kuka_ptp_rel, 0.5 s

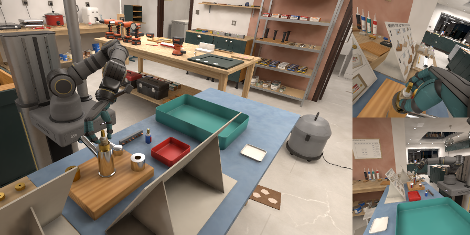R joints 109 -62 81 113 38 48 74, 490 -106 174, 43 -7 -90, -15 -99 0, 25, tips 13 20 105, 20 58 106, 5 58 105. Torso joints 549. Base. Camera 991 -430 560, -52 72 -47, 79 61 6

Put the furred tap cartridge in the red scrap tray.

PTP_REL {A1 0.02, A2 0.10, A3 -0.20, A4 -0.24, A5 -0.16, A6 0.26, A7 0.00}
GRIP(3.7)
SET_thumb({thumb_x 2.0, thumb_y 15.5, thumb_z -6.0})
SET_index({index_x -0.8, index_y -6.4, index_z -2.9})
SET_middle({middle_x 0.0, middle_y -5.6, middle_z -3.0})
